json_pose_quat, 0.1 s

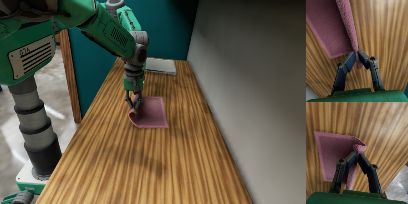R 525 -104 97, 4 0 -100, -100 0 -4, 6. L 525 90 98, 5 0 -100, -100 0 -5, 6. Base. Camera 573 -703 506, 4 84 -54, 100 1 10
{"right": {"position": [0.525, -0.104, 0.097], "rotation": [0.013, -0.708, 0.706, -0.016], "gripper": 0.006}, "left": {"position": [0.525, 0.090, 0.098], "rotation": [0.016, -0.708, 0.706, -0.016], "gripper": 0.006}, "base": [0.000, 0.000, 0.000]}

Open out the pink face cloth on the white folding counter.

{"right": {"position": [0.493, -0.104, 0.059], "rotation": [-0.040, -0.707, 0.705, 0.040], "gripper": 0.007}, "left": {"position": [0.492, 0.090, 0.060], "rotation": [-0.038, -0.707, 0.705, 0.040]}}
